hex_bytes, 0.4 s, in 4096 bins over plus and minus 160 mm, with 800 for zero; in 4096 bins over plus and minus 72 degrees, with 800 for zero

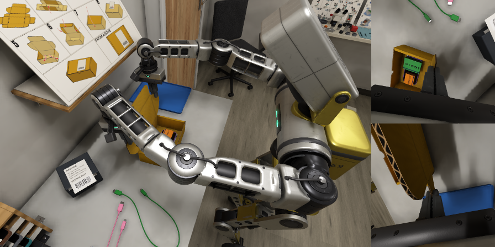R -110 593 681, 11 99 -8, -94 13 32, 2. L -177 593 426, 13 99 2, -98 13 18, 2. Base. Camera 770, 3 75 66, 100 -5 0

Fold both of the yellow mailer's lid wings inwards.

8426CC82377682FB9BFFF7B86C381A7737D2465FEB800800800
